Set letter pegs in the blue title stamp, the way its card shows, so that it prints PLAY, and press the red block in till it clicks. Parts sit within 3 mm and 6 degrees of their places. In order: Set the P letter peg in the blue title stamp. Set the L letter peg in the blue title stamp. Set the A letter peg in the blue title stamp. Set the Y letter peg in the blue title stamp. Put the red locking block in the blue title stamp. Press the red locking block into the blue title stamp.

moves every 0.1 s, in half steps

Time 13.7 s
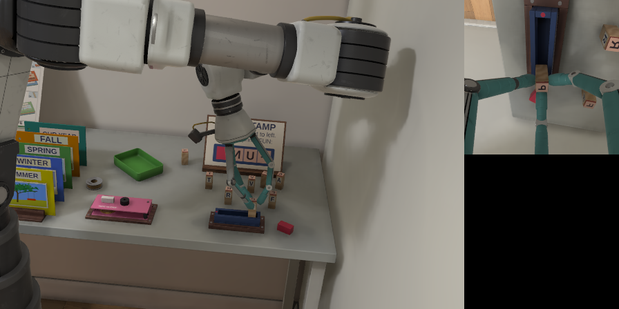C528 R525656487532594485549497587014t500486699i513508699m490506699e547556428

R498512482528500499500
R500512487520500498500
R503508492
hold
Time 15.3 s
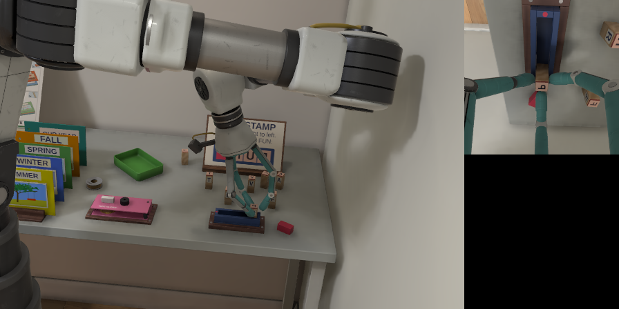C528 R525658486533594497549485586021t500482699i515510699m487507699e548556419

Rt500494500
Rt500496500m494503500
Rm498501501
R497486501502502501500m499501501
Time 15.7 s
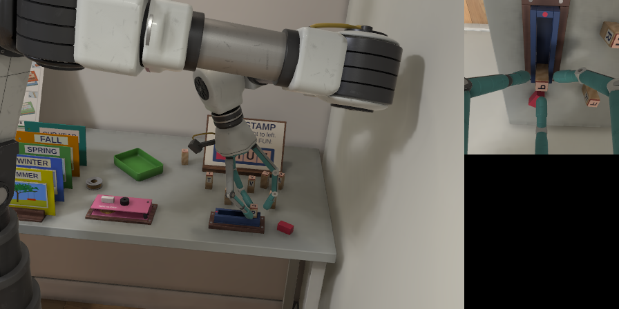C528 R525658486533594497549485586034t500476699i520512699m480511699e548556419

R499464504502506501500
R502446518507518504500
R505442540512536508500
R511454561517556512500
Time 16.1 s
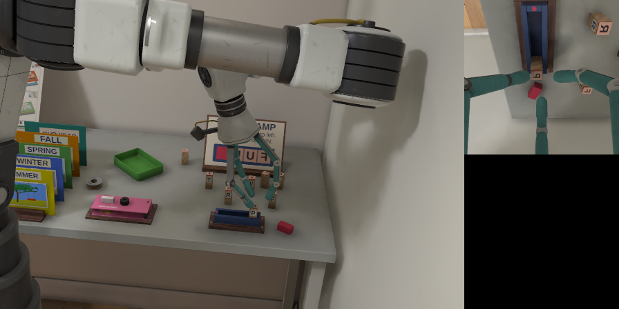C528 R526652488531595498557484581035t500476699i520512699m479512700e548554418

R513472579520572515500
R517488586521584518500
R518498591523592518500
R518504591521596520500
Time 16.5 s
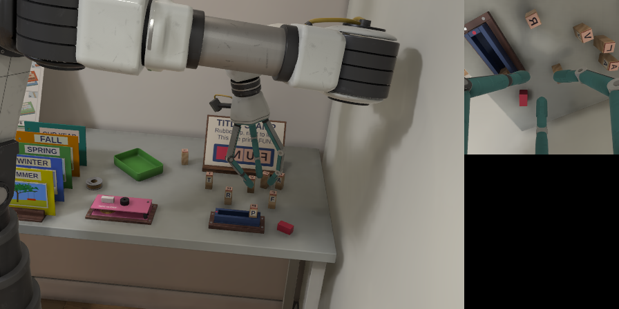C528 R528649502520598497587483546035t500476699i520512699m480512700e547556424

R518506591519596519500e491518550
R518510591514596520500
R520510591513594519500
R516516584509584518500
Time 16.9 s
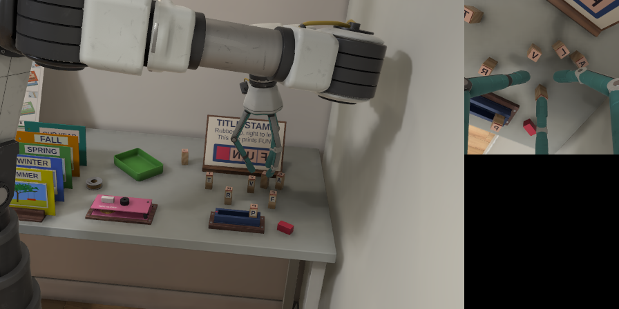C528 R531651517507600498599492491035t500476699i520512699m480512700e545559434

R512524570506568515500
R507522549503548510500
R504514527
hold
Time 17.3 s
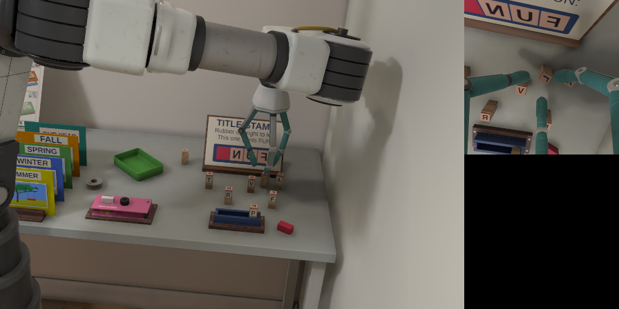C528 R532655527500600499592500460035t500476699i520512699m480512700e543563441

hold
hold
hold
R498514499503500499500t500502500i498499500m502499500
R498530499t500504499i496497499m505497498
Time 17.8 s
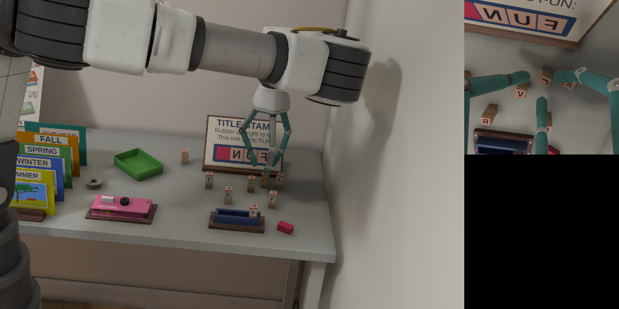C528 R532655527500600500591500459034t500477699i520512699m480512700e543564441

R498542499t500502500i499499500m501499500
R498540499
R498528499
hold
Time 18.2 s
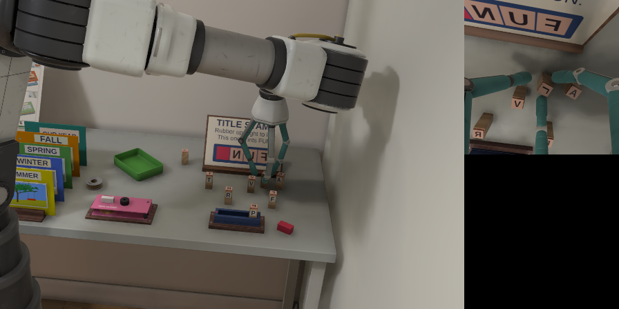C528 R532662527500600500591500459030t500479699i519511699m481511700e542567441

hold
hold
hold
Rt500502500i498499500m503498500
Rt500505500i496498500m505497500
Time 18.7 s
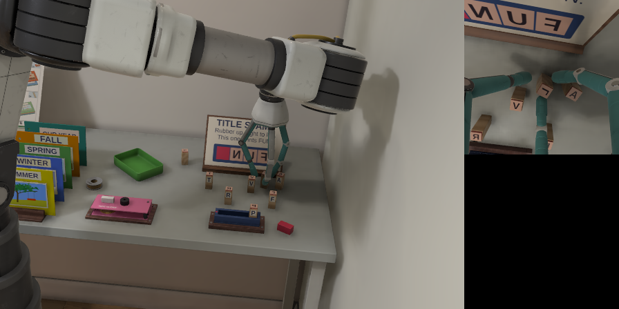C528 R532663527500600500591500459029t500479699i519511699m482511700e542567441

hold
Rt500505500i496498500m505497500
R498498499t500504500i496498500
Ri496498500
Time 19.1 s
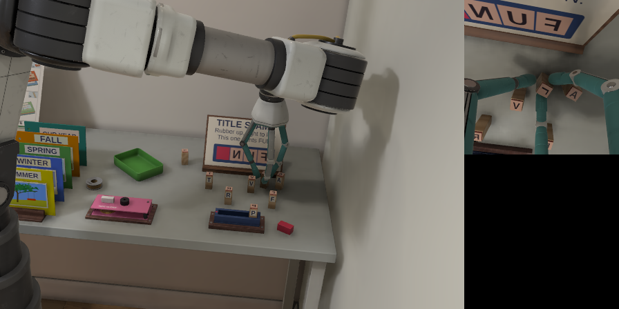C528 R532663527500600500591500459018t500485699i515509699m487507700e542567441

Rt500502499i496498499m505498498
Rt500503499i494497498m508496497
R498494499t500500501i497499500m502500500
R496474499500504500500t500499501i498500500m502500500
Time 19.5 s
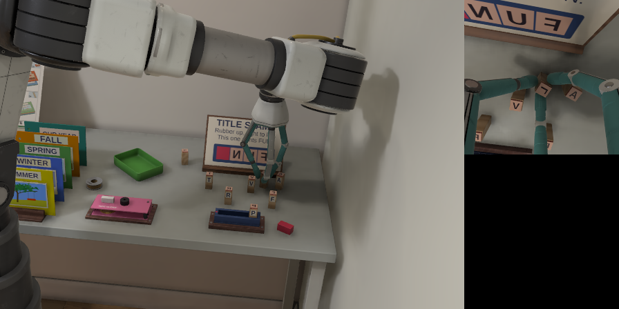C528 R532663527500600500591500459015t500488699i514507700m487506700e542567441

R496452494500512500500t500503499i493497498m507497498
R490434473500528500500t500499500i497499500m502500500
R483434445500544500500t500499500m502501499
R471454412500564500500i497500499
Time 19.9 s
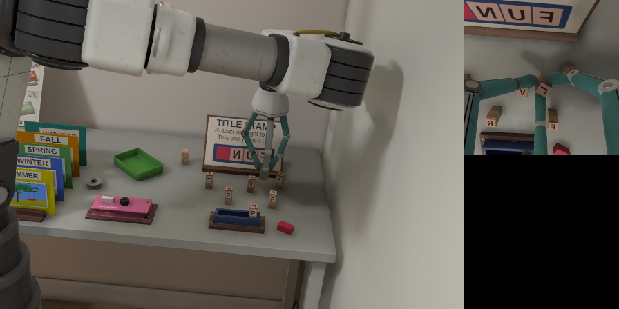C528 R532656525500600500587500451015t500487699i514507700m487506700e544563437

R465484387500580500500i496499499m503501499
R463514384500588500500
R467536398500588500500i495499499m504500499
R475546430500576500500
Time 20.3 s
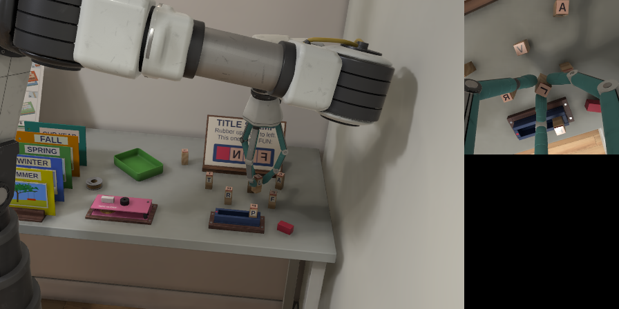C528 R526655506501600501553500415016t500487699i513507700m487507700e547563421

R484546461497560501500m505500499
R493538485498536499500i495500498
R496526494498518499500i494500498m506500499e499506502
R496514499500506500500m506499499
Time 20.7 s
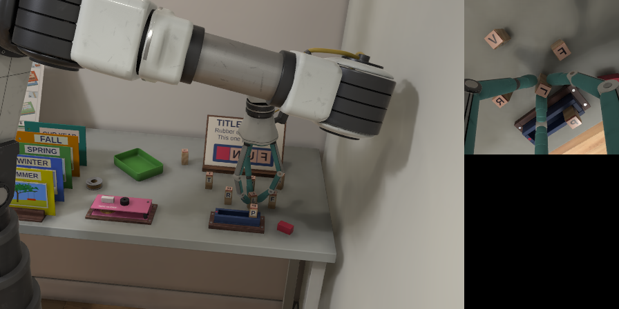C528 R525662501501600500529500404016t500487699i513507700m487508700e546566418

Ri494499498m507499498
hold
Rm507498498
Ri493499498m507498498
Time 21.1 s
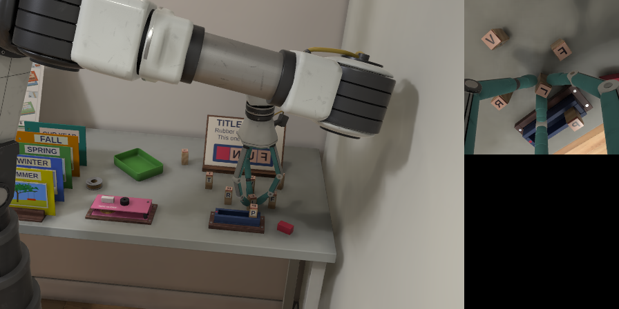C528 R524663501501600500528500404015t500487699i513507700m487507700e546565418

Rm508498498
Rt500494500i499502498m502502498
Rt500490500i503505498m497505498
Ri504506498m496505498
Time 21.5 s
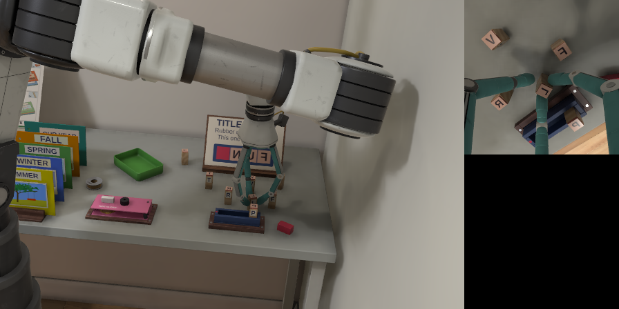C528 R525663501501600500528500404022t500481699i514509698m486509699e546565418

Ri505504499m495504499
Ri504501501m496501501
R498498499i503499502m497500502
R499498497500504500500
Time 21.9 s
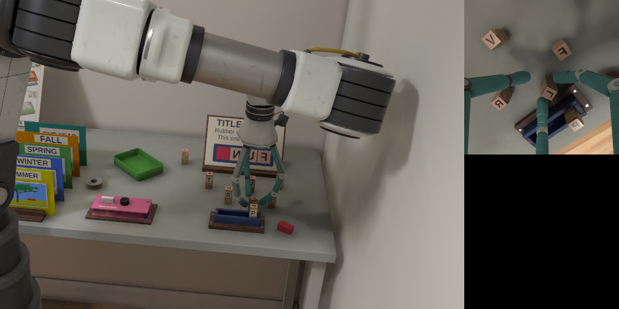C528 R525663501501600500528500404033t500477699i520512699m480512699e546565418

R499496497500512500500
R499496496500520500500
R498494495500526500500
R498496495500526500500
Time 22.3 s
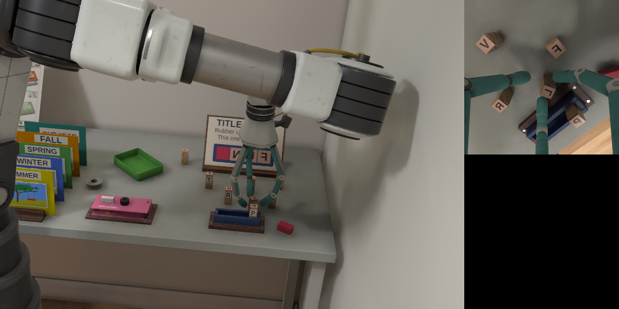C528 R525662500501600500519500402033t500477699i520512699m480512700e546565418

R497496497500526500500
R497498497500526500500
R497498497500528500500
R495498496500528500500
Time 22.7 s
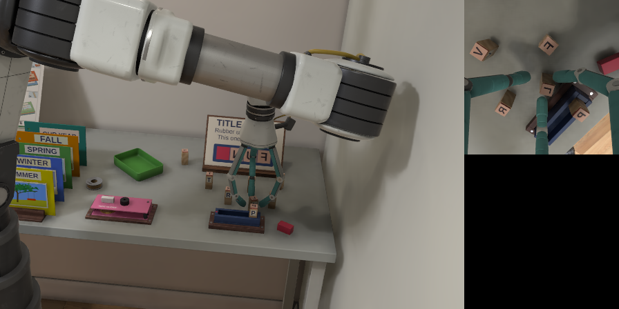C528 R525662500500600500502500400033t500477699i520512699m480512700e546566417

R494498498500526500500
R492500499500526500500
R492500499500526500500
R494500500500522500500
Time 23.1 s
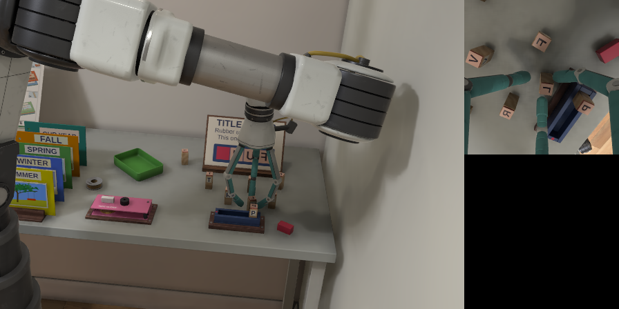C528 R524663500500600500488500401033t500477699i520512699m480512700e546566417

R496498501
hold
hold
hold
R496498494500512500500
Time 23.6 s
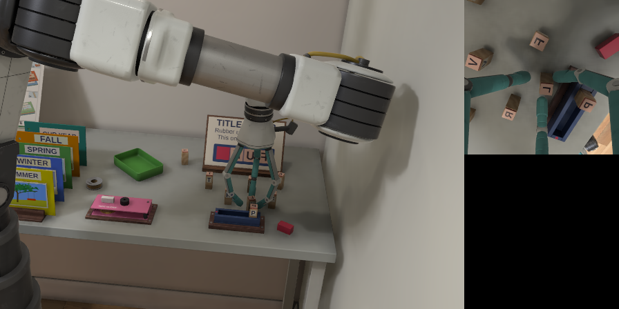C528 R524663500500600500483500402033t500477699i520512699m480512700e546567417

R493498489500522500500
R494498487500522500500
hold
hold
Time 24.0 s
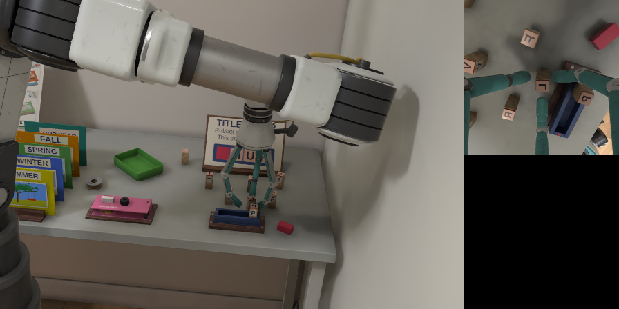C528 R523663498500600500473500404033t500477699i520512699m480512700e546567416

hold
hold
Rt500502500i498499500m503498500
Rt500508500i493496500m505497500
Rt500505500i496497500m505497500
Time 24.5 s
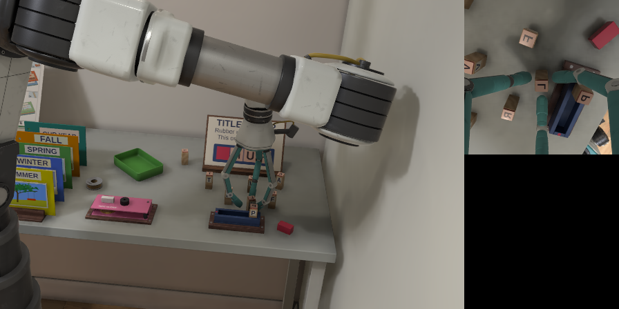C528 R523663498500600500472500404027t500480699i517510699m483510700e546567415

Rt500505500i496497500m505497500
Rt500501500m502498500
Rt500506499i493496498m506496498
R498494499t500506498i493496497m506496497
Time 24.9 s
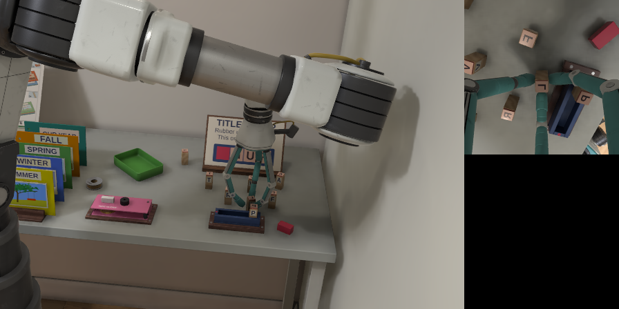C528 R523663498500600500472500404017t500485699i513508699m488507699e546567415

R498474499498502499500t500506498i493495497m506496497
R495450496496506499500i494494498m503498499
R489428482492514499500t500504499i496494499m501499500
R482418466485524499500m501500500
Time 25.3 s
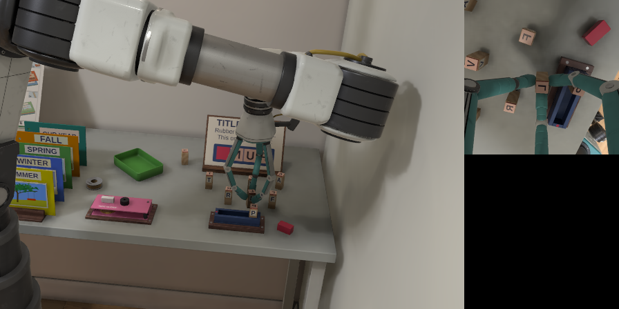C528 R523657497500600498469498405013t500486699i512508699m491505698e546565415

R477436450481532500500e504472495
R475466443477538499500
R482508454478536497500
R488534475482528498500
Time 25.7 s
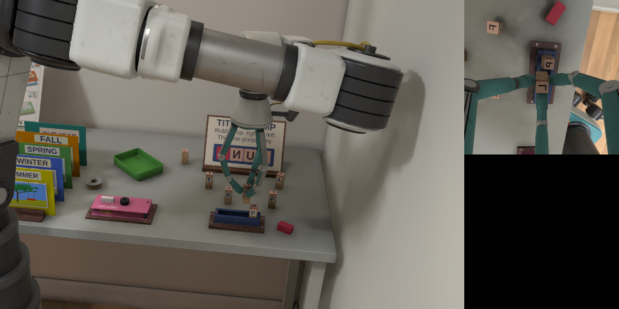C528 R519650488499599487451489413014t500486699i513508700m491506698e547562415

R493534489488518498500
R496520499
hold
hold
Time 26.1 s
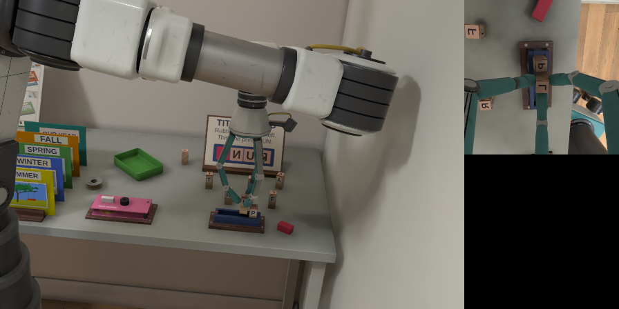C528 R519654487499598482445485418014t500486699i513508700m491506698e546564417

hold
hold
R497500501497496497500
R499504504496494494500i496493498
R499506504
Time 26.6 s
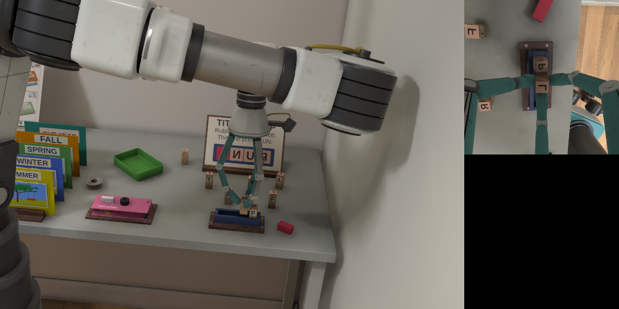C528 R519655487500598481446484418014t500486699i513508700m491506698e546564419

R497508501
R499504502
R498502506
R498502506
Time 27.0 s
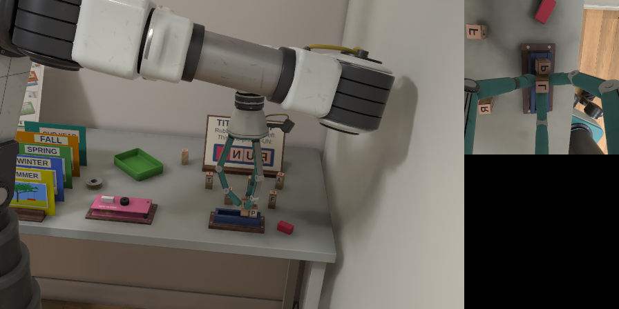C528 R519656488502598480446484417014t500486699i513507700m491506698e546565420

R497502503
R498504495511500499500
R496506488522500499500
R498510482528500497500i495494498
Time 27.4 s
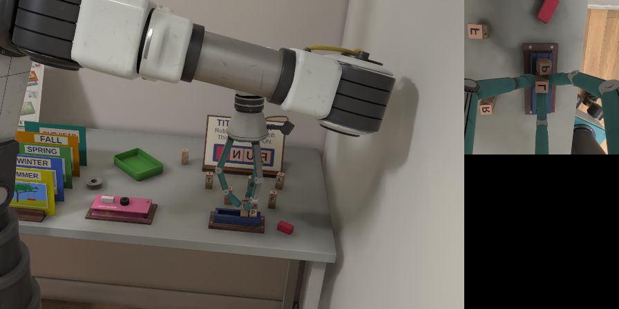C528 R519657488502599484446488417014t500486699i513507700m491506698e546565417

R499512483528500497500m502499500
R502512488520500498500
R504508493i494494497
hold
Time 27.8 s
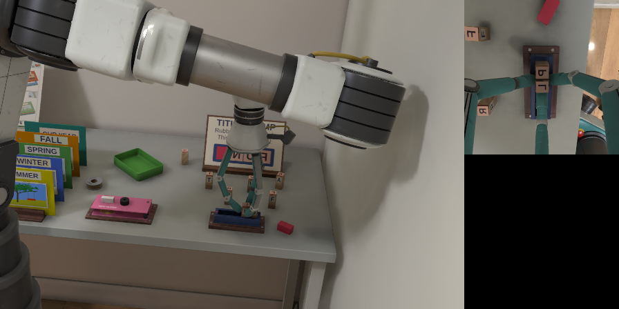C528 R520660486503600497446499416013t500486699i513507700m492505698e546564408

R503500499502500501500
R500498500
hold
hold
Rt500502499i498497499m501499499
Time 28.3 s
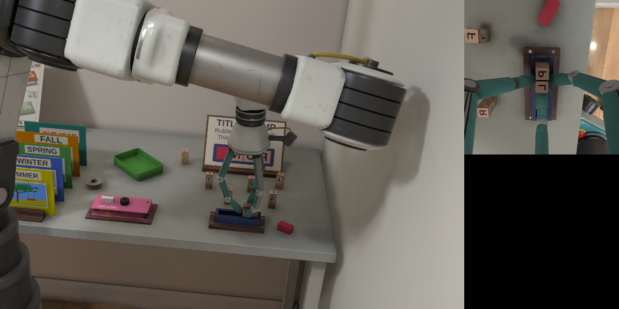C528 R520660486503600498446500416013t500486699i513508699m491505698e546564407

Rt500499500i500499500m500499500
Ri501500500m499501500
R498498499t500499500i501501500m498501500
Rt500498500i502501500m498502500
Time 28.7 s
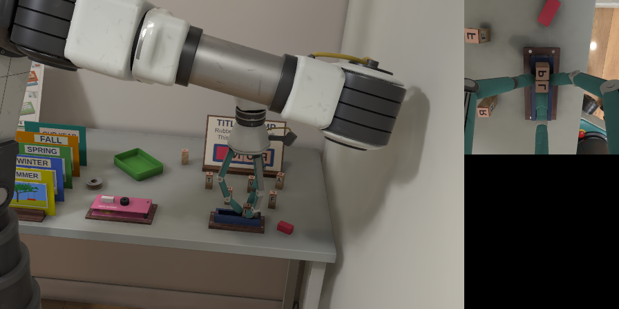C528 R520660486503600498446500416016t500484699i514508699m491506698e546564407

Rt500497500i503501500m497502500
Rt500493500i506503500m491505501
Rm491505501
hold
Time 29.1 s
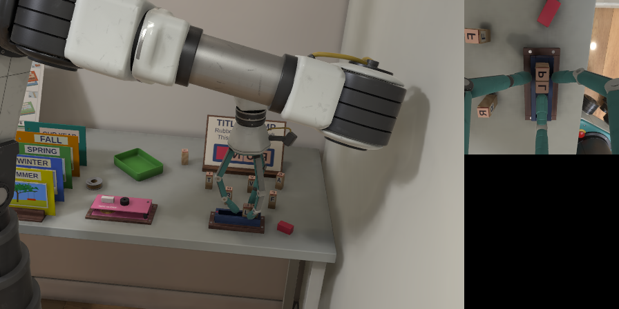C528 R520660486503600498446500416031t500477699i519511700m482511699e546564407

hold
R497484501
R499462502500502500500m499500500
R508446520500506500500
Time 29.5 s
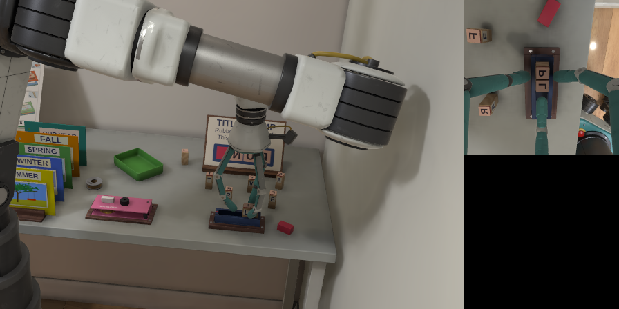C528 R520658486503600498446500416034t500477699i520512700m480512699e546563407

R521442543500512500500
R536452575502518501500
R548470601502526501500
R557486617502530501500e499508590
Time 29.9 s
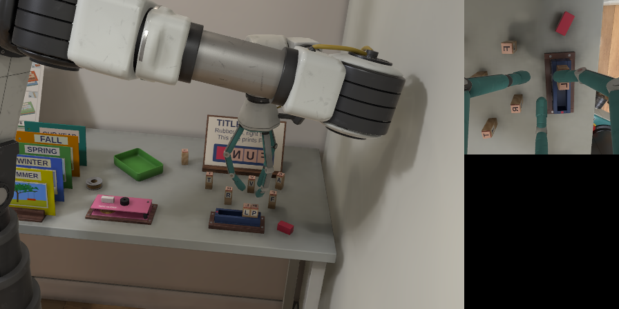C528 R526650497502600498438500421034t500477699i520512700m479512699e547562413

R562500622502532501500e494510599
R560506622502532501500
R556510614504530501500
R547514596504528501500
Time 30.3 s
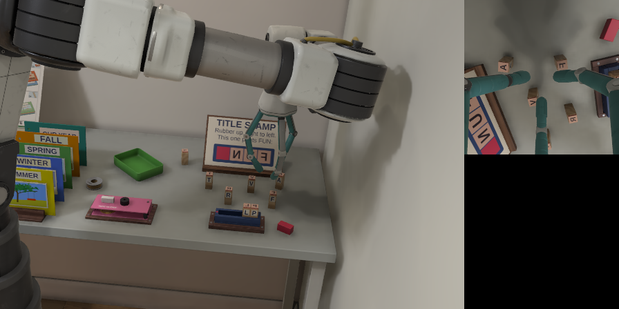C528 R536651517500600498425499434034t500477699i520512700m479512699e545564430

R538520574504522499500
R524520548503516499500
R512514525
R503504510
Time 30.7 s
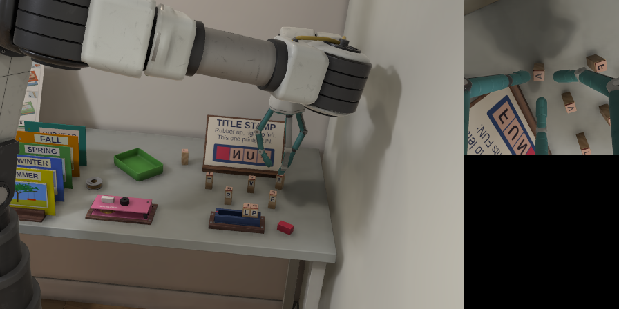C528 R541655527500600499419499442034t500477699i520512700m479512699e543567439

hold
hold
hold
R498514499t500502500i498499500m502499500
R498532499t500503499i495497499m504498499
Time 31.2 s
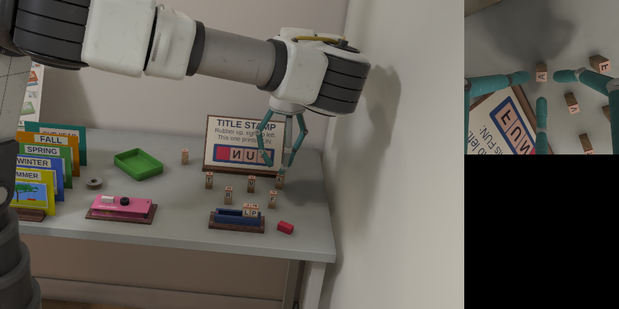C528 R541655527500600500418500442034t500477699i520512700m480512699e543567439

R498542499t500501500i499499500m501499500
R498540499t500502500i497498499m503498499
R496528499t500500501i502501501m499500501
hold
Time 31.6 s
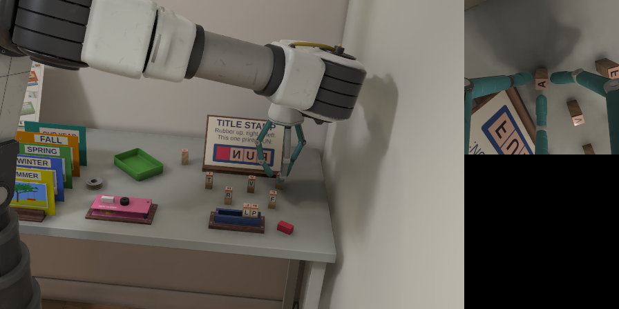C528 R541662527500600500418500442027t500480699i517510699m483510699e542570440

Rm499501501
hold
hold
Rt500505500i495497500m505497500
hold
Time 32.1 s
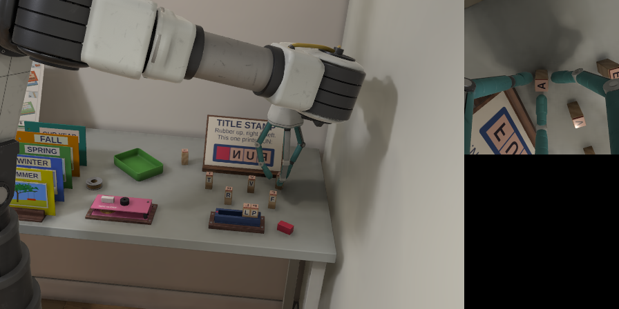C528 R541663527500600500418500442024t500482700i516509700m484509700e542570440

Rt500505500i495497500m505497500
Rt500503499i496498499m503498499
Rt500507498i492495497m508496497
Rt500506498
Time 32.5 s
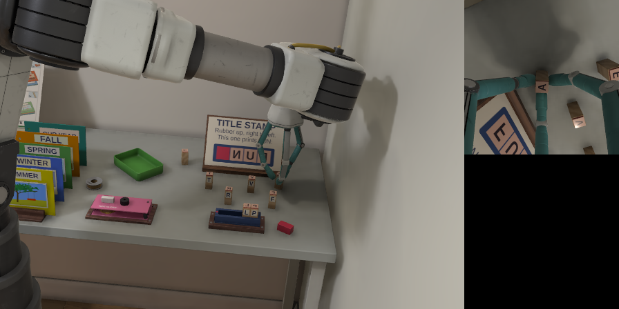C528 R541663527500600500418500442015t500485699i513508700m489506698e542570440

R497484497
R494464494500498500500i494494498m502499500
R484446480498494499500t500504499i495494498m501499500
R468438457496490499500t500503499i496494498m500499500
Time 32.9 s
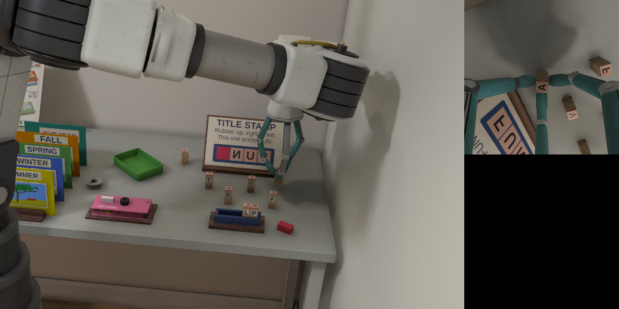C528 R540657525500600499419500441013t500486699i512508699m491505698e543568439

R453442433494486500500
R442450417491482501500m501500500
R436460409489478502500i497495498
R433466405486476504500
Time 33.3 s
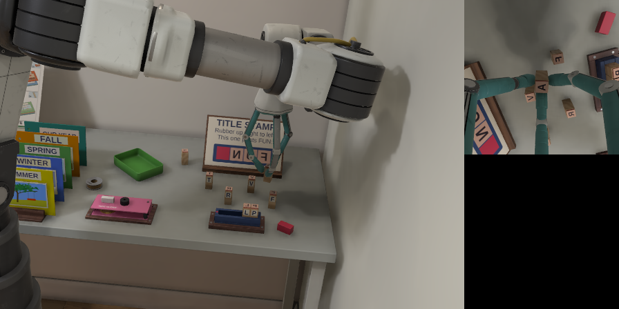C528 R531650512500600495426497433013t500485699i513508699m492505698e545564430

R432472403486476504500
R432478403486476504500t500504499i496494498m501499499e509484450
R432490403488476504500
R435506410488476504500t500505499i495494498
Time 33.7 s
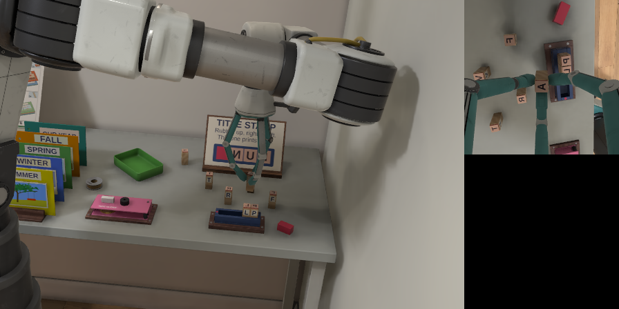C528 R520647495500599488436491423013t500485699i513507699m492505698e547562421

R447526427488478504500m502499500
R466544452490482505500i494494498
R481544476492488504500i494493498
R491530490
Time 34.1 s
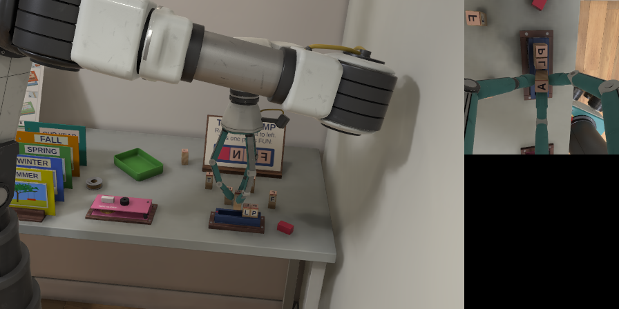C528 R515653487499599483444485418013t500485699i513507700m492505698e546564418

hold
hold
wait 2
R499500502501498498500
R501504503
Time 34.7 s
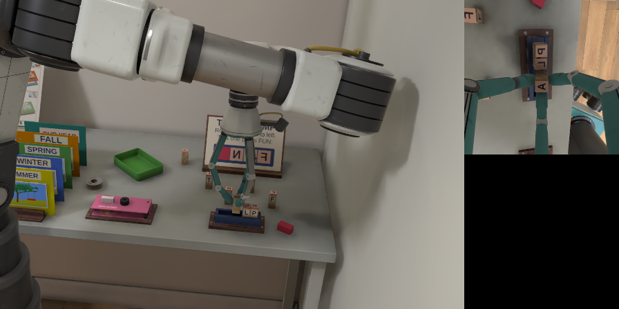C528 R515655487499598483445485418013t500485699i513507700m492505698e546565419

R502506501
R500508500
R499504504
R498502506
